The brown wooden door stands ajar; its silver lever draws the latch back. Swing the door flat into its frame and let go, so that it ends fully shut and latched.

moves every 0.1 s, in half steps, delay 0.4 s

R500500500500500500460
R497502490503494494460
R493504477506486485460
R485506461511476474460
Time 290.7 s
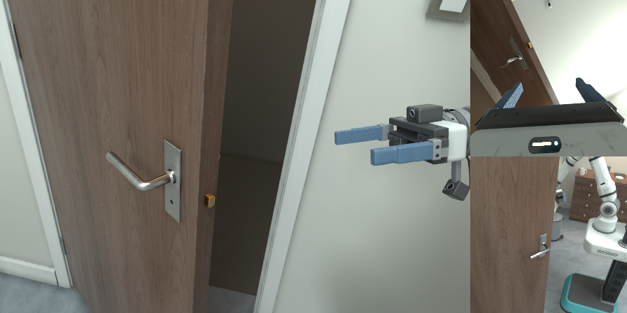C533 R548563360402516487507467406110e585476318

R482508452514466468461
R475510441516458462500
R472510433517452460500
R469510427519448459500
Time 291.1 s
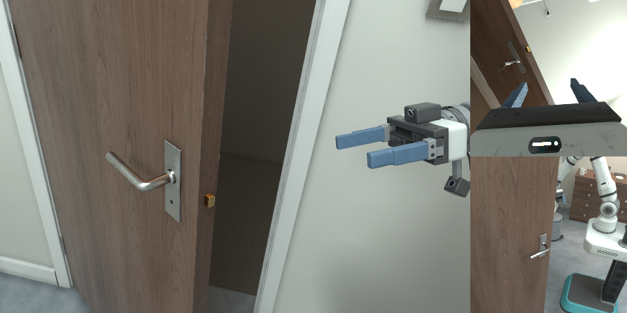C533 R546563356406526478513470406080e581474315

R469510425520444461500
R469510427520442465500
R471510431520440467500
R476510436520440469500
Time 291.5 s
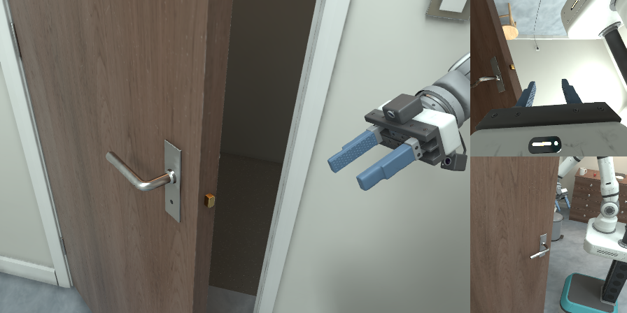C533 R541566342429554455537475411050e571468303

R477508442521440471500
R478508452521440471500
R479508462521438473500
R477508475521438475500
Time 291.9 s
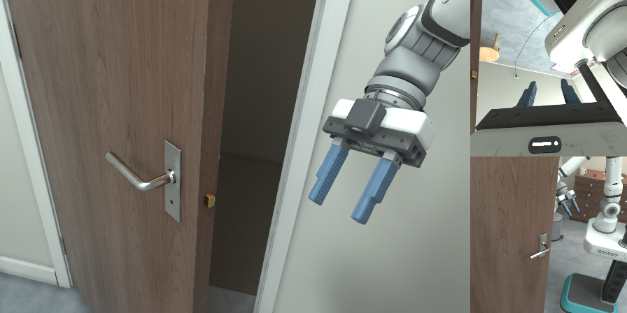C533 R535568327468575443566474429050e563465289

R472508487522438479500
R464506502524438481500
R454506518526438481500
R435506532528438482500
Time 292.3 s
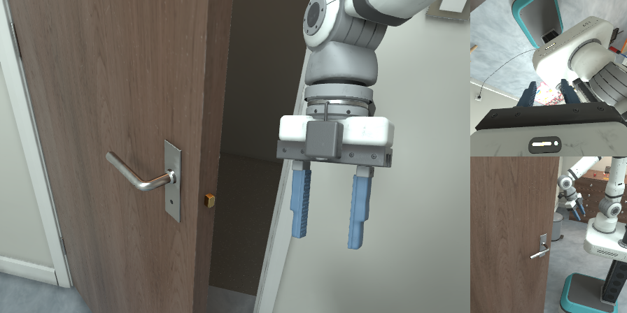C533 R530570319509586451586468460050e560464282

R419506546529438486500
R406506558527440489500
R397506565527446491500
R391508568524450495500
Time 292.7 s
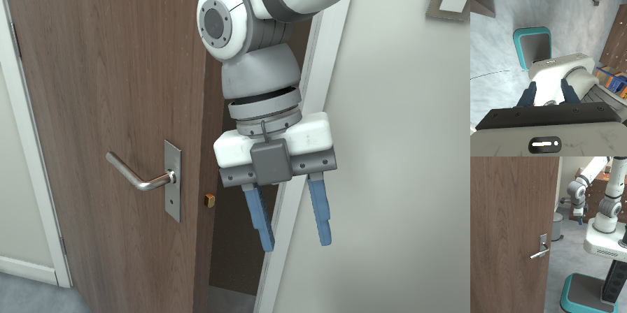C533 R520571322539590479591459495050e553464283

R390510570522454497500
R392514573520458498500
R395516577516462498500
R399518583514462498500
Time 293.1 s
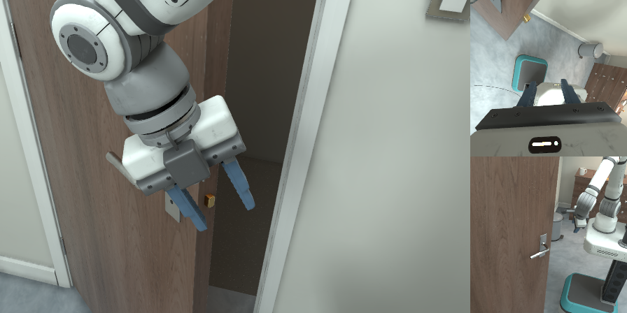C533 R499572335547587514584451523050e538468288

R406518586512464499500
R416518585510466497500
R429516581506470497500
R446514571504476500500
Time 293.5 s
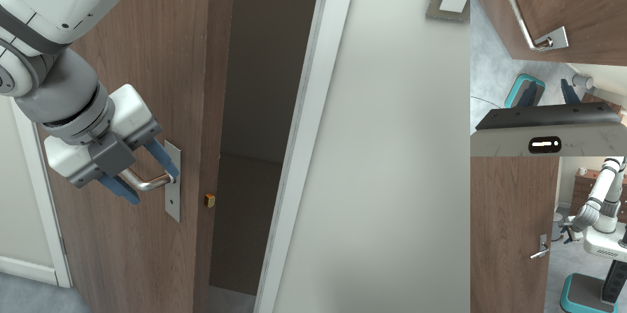C533 R476575350541583537574446540050e522475293

R463510559504480500500
R479506541502486500500
R492502519
R501500506
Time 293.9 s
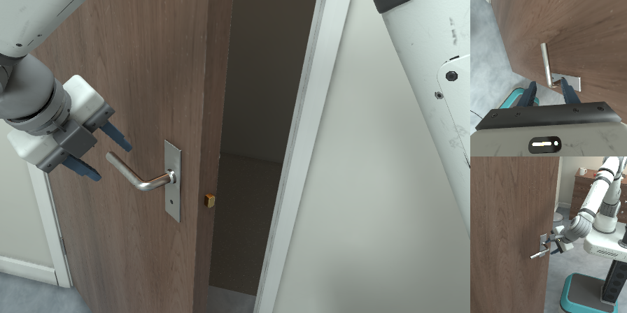C533 R460579366533580550562442552050e512483300

hold
hold
hold
R507512507
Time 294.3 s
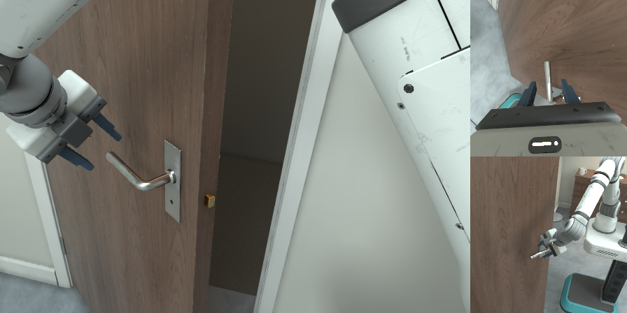C533 R457580371530580552559442556050e510485302

R510528515
R515540522
R515542526
R517544526
R515542526500500500486
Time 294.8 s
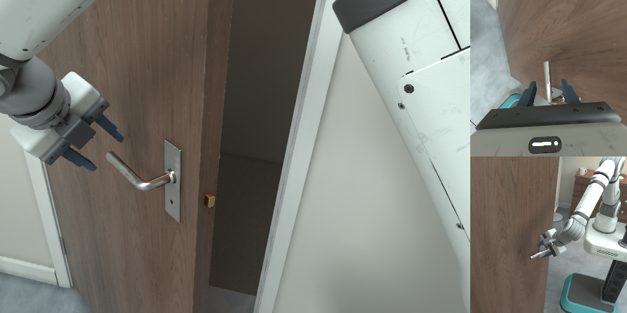C533 R458583373530580552559442556050e510486303

R513534523
R510526517
R505514509
hold
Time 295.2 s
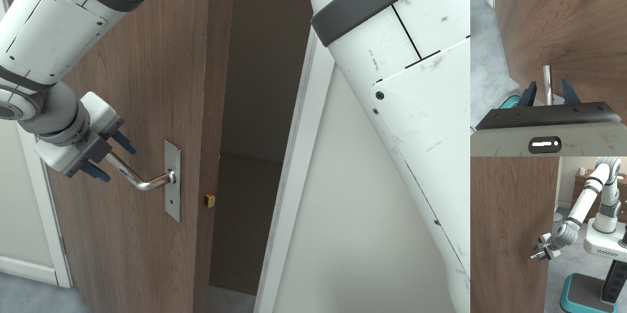C533 R461592379530580552559442556050e508489308

hold
R500498498500500500464
hold
hold
